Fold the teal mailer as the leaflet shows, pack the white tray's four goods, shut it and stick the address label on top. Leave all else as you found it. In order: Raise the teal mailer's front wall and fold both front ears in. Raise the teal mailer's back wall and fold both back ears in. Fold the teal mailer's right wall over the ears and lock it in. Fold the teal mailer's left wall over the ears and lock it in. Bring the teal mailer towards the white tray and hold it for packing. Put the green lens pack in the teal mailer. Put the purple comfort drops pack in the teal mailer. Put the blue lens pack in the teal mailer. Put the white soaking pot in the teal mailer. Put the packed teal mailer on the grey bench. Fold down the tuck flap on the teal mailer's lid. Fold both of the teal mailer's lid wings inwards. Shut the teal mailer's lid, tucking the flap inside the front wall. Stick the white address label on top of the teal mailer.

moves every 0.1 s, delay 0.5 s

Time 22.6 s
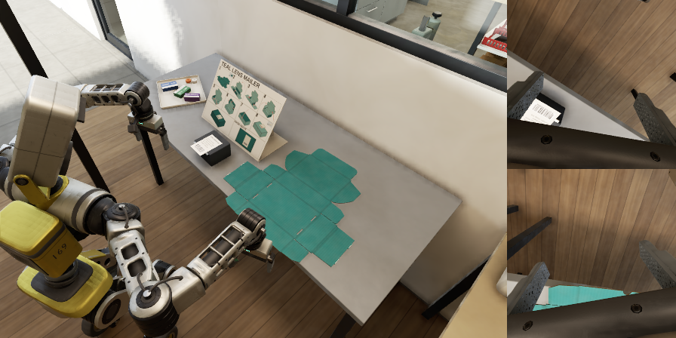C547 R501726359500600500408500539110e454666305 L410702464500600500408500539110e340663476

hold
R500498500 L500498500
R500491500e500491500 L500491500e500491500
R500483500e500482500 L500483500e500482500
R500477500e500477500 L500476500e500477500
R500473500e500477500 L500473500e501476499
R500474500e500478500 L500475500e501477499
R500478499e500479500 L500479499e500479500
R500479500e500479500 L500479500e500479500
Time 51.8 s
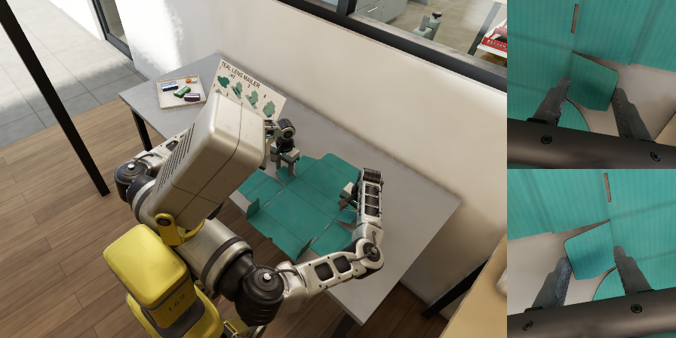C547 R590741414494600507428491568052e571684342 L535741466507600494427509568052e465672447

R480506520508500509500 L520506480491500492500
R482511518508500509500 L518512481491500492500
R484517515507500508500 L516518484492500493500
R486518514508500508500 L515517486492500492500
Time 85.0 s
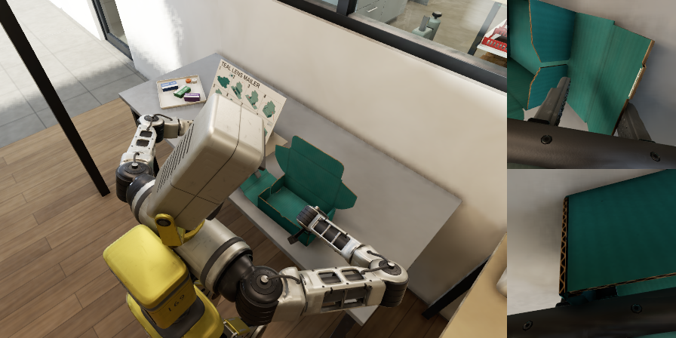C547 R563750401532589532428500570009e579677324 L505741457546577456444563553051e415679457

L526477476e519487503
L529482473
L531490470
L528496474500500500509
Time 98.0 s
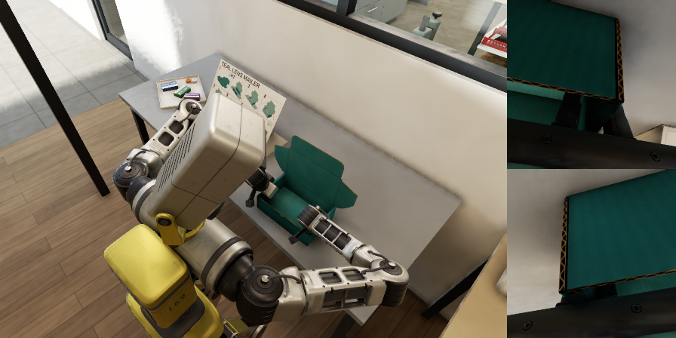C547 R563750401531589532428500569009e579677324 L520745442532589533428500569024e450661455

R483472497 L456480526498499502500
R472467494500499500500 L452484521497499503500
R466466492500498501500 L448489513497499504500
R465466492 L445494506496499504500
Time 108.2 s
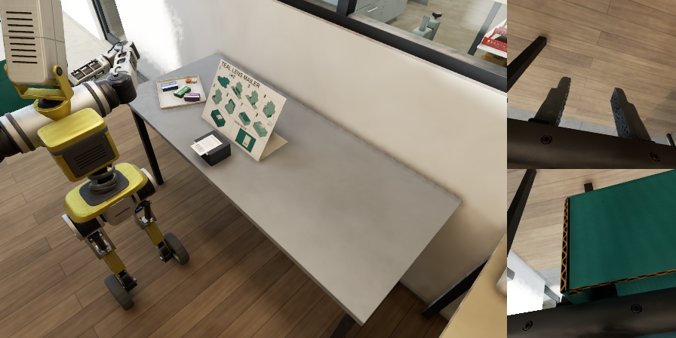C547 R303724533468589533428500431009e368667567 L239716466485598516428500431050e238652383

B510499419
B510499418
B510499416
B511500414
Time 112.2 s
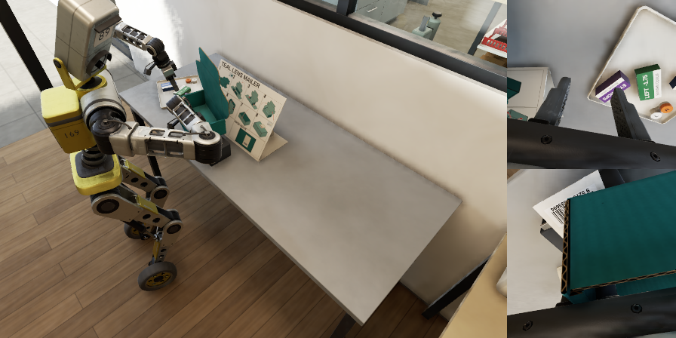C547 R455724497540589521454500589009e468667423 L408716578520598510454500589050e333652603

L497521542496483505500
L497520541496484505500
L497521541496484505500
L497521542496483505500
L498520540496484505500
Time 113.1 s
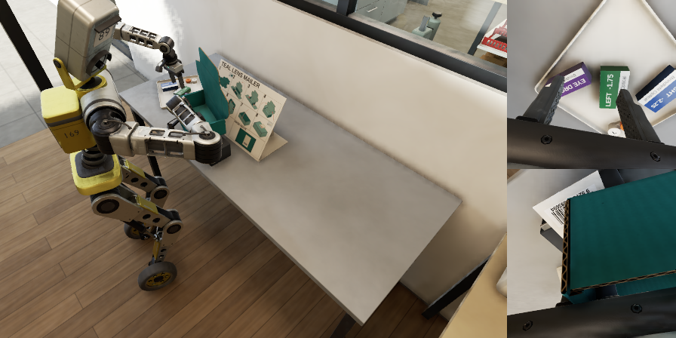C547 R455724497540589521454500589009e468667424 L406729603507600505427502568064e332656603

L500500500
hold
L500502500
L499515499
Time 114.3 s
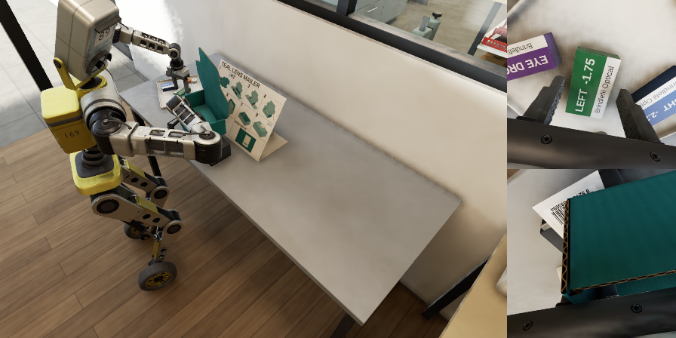C547 R455724497540589521454500589009e468667424 L404747617500600500415500552063e340660604

L500499500500500500497
hold
L500500500500500500497
hold
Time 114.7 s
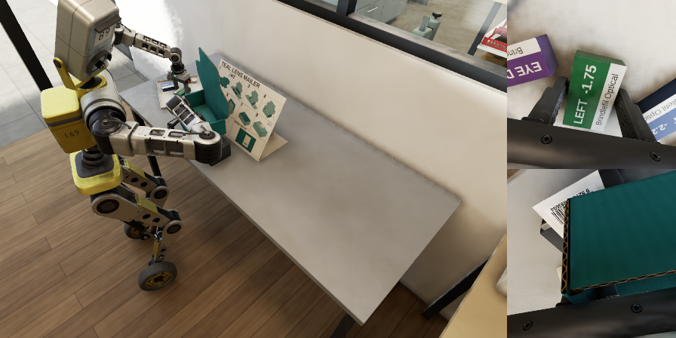C547 R455724497540589521454500589009e468666424 L405751617500600500414500552058e342663604

L500500500500500500497
hold
L500500500500500500497
hold
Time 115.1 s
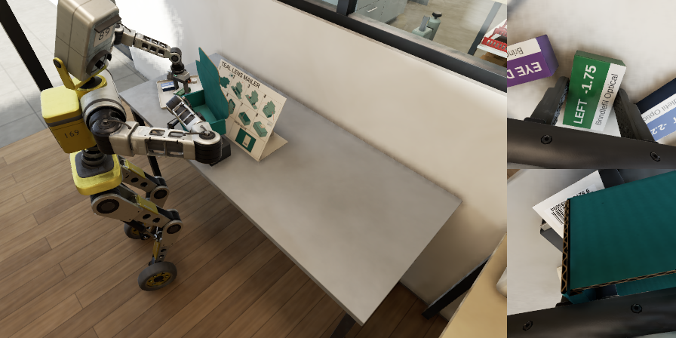C547 R455724497540589521454500589009e468667424 L405751617500600500414500552052e342662604

L500500500500500500497
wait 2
L500476500500500500497
L501454497500501500500
L504446488501503499500
L506451477500506500500
L510458466500509500500
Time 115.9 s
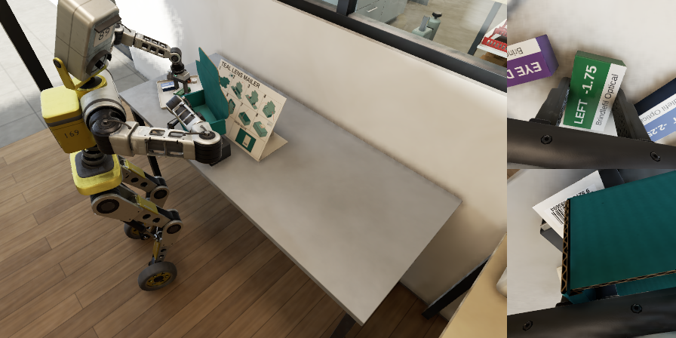C547 R455724497540589521454500589009e468666424 L405751617500600500414500552049e342663604

L512465459500511500500e508486499
L512468456500511501500
L512468455500511501500
L513469455499512500500
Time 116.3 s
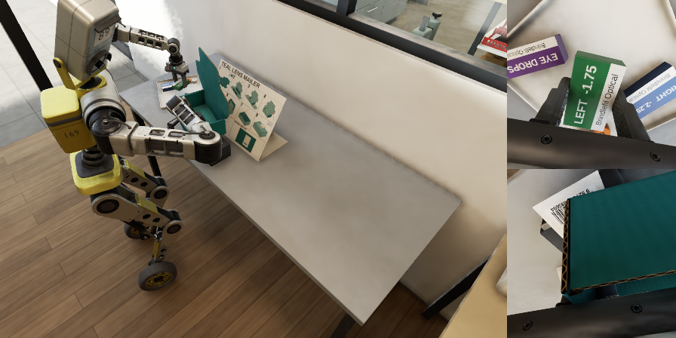C547 R455724497540589521454500589009e468666424 L405736614500600500415500553049e337659604

L513469456499512500500
L513469456500511500500
L514469455500511500500
L517476453499510500500e533480491
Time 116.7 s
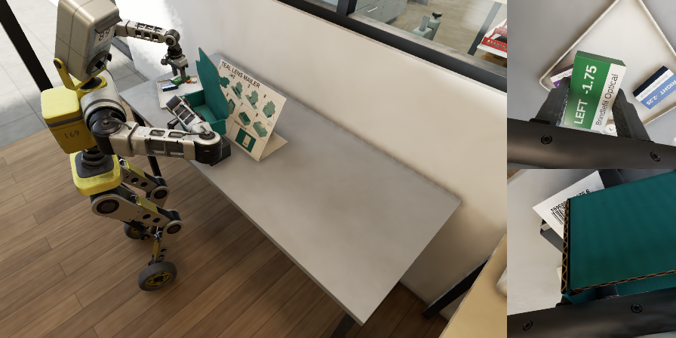C547 R455724497540589521454500589009e468667424 L410719598500600501424500565049e339654603

L521484452499509500500e539480487
L524493451500507500500e543484484
L527500451500506500500e547490480
L528503451499505500500e547493477
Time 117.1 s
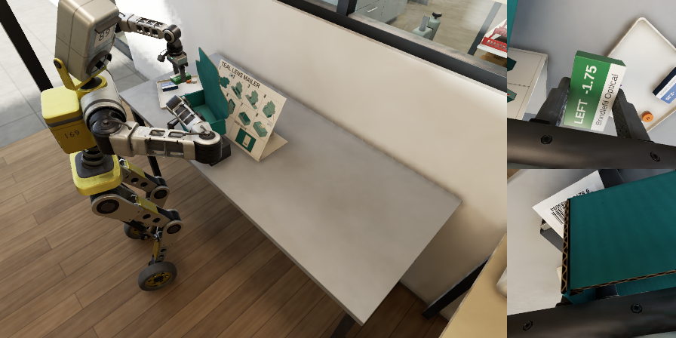C547 R455724497540589521454500589009e468667424 L416706579500600501436500577049e348648602

L527503454499505500500e543495475
L521502464
L514502476500502500500
L507501489
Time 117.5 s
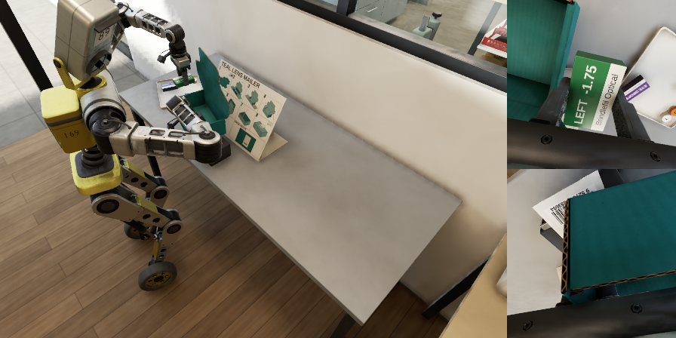C547 R455724497541589521454500589009e468667424 L425698559500600501447499585049e364640597

L502500497
hold
hold
L499519501
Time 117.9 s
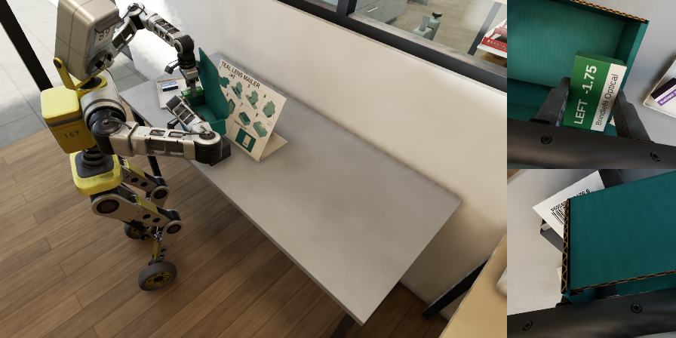C547 R455724497540589521454500589009e468667424 L436700540499600500453499588049e383637588

L499538501
L498546501e506519503
L499541500e506516501
L499533500e505514500
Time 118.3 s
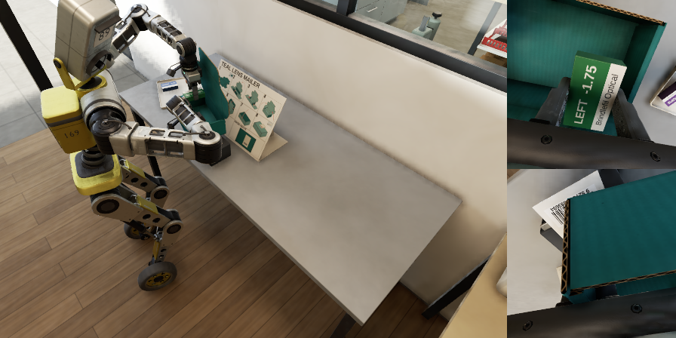C547 R455724497540589521454500589009e468667424 L438700537499600500454500589049e386637586

L500524500
L501514500
L500507500500500499509
L500503500
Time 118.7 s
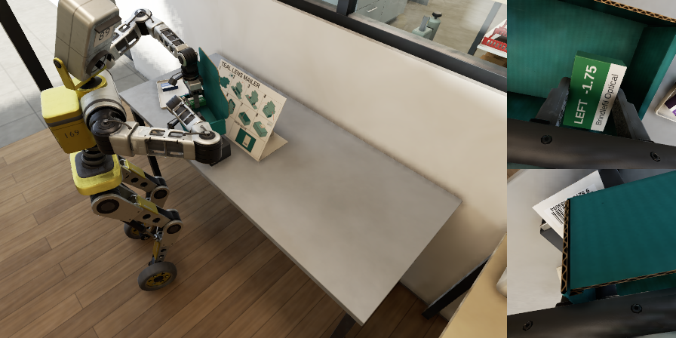C547 R455724497540589521454500589009e468666424 L438713537499600500454500589049e387643587

hold
L500500500
hold
hold
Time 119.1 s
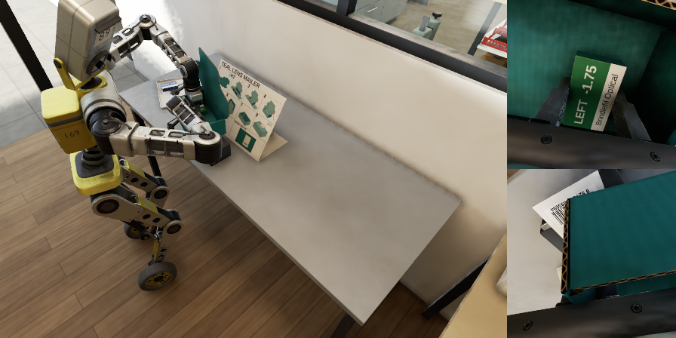C547 R455724497540589521454500589009e468667424 L438724537499600500454500589049e389648586

L500476500
L500452501500500500490
L498442503e488471500
L495448508
L486466524500502501500
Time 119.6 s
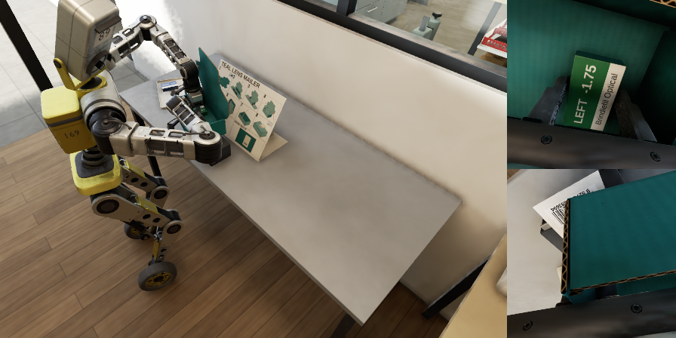C547 R455724497540589521454500589009e468667424 L438725537500600500454500589058e389649587

L477485540500505501500
L472495549500506500500
L471497550500506500500e451509524
L473502549500506500500e453510519
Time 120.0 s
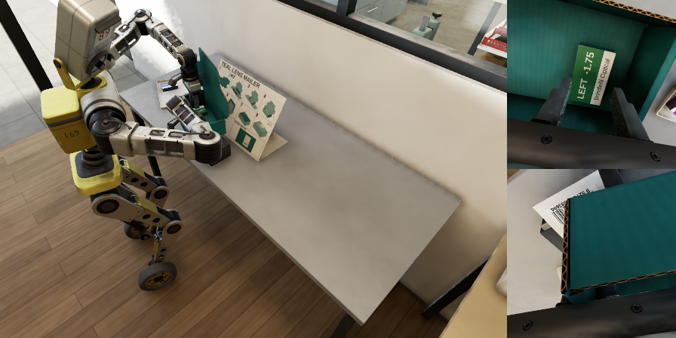C547 R455724497541589521454500589009e468667424 L437709538501600500454500589048e386641587

L477509549500507501500
L484521547501510501500
L491532544501512500500
L497539540500512500500
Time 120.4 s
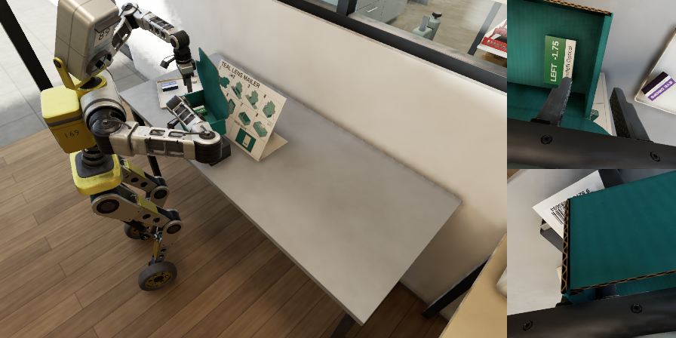C547 R455724497540589521454500589009e468667424 L429699552500600500459500591048e371640595

L501543537500512500500
L502544536501513500500
L502544536501513500500e502512501
L502543535500513500500
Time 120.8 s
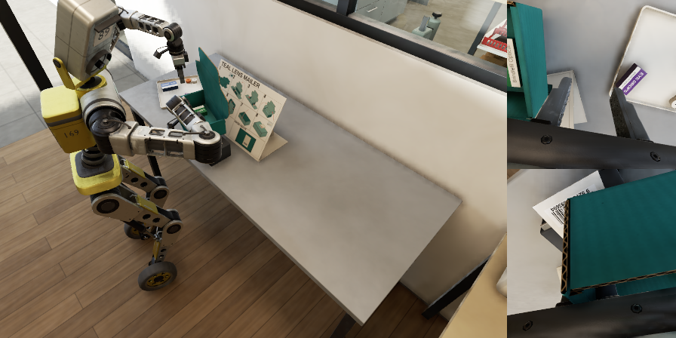C547 R455724497540589521454500589009e468666424 L419703573500600500470500595048e352646602

L502539532500512500500
L501524520501508499500
L501508507501503499500
hold
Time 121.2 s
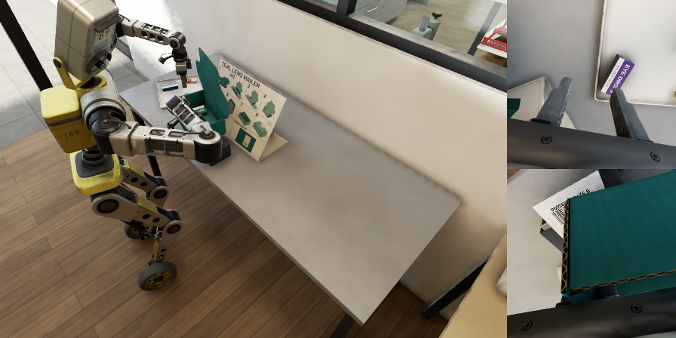C547 R455724497540589521454500589009e468666424 L418721589500600500488500599048e348654604

hold
hold
hold
hold
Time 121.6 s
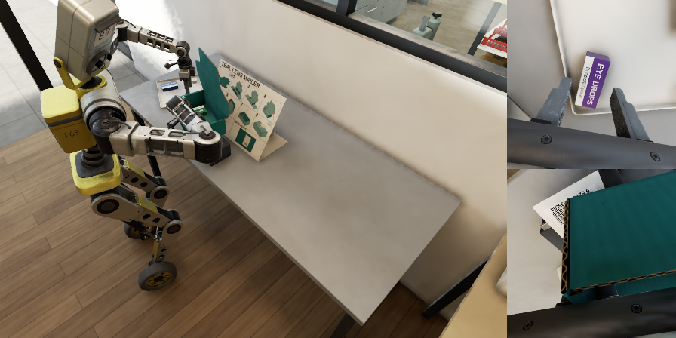C547 R455724497540589521454500589009e468666424 L418736602500600500504500600048e350659604

L501499499
hold
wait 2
L497514500500501500500
L495526500
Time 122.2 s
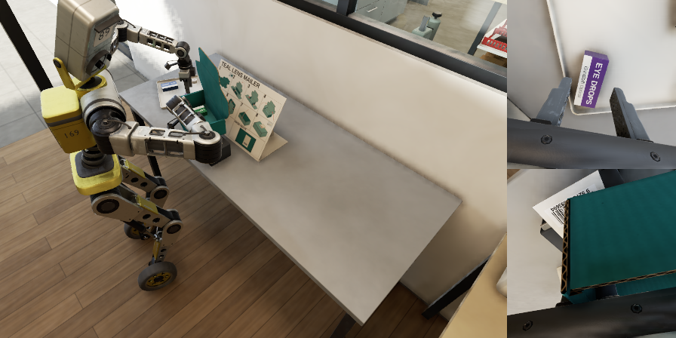C547 R455724497540589521454500589009e468666424 L418736602500600500504500600048e350659604

L495528500500501500500
L498522500500501500497
L499515500
L500510500500500500497
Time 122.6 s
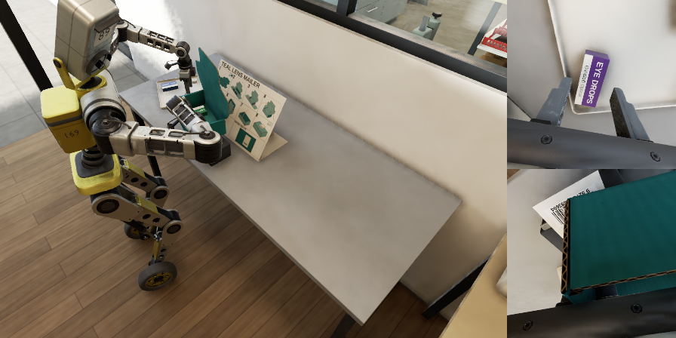C547 R455724497540589521454500589009e468666424 L419736602500600500504500600048e350659604

L500505500500500500497
hold
hold
L500499500500500500497
